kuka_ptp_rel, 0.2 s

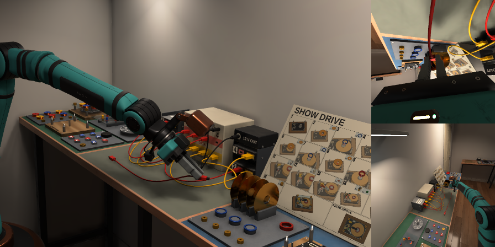R joints 81 17 89 19 27 -25, 240 -907 92, 27 -71 -66, 93 36 0, 13. Camera -761 -1619 576, 77 58 -27, 61 -79 3

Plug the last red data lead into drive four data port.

PTP_REL {A1 0.35, A2 0.98, A3 -2.08, A4 8.58, A5 5.21, A6 -12.72}
GRIP(0.4)
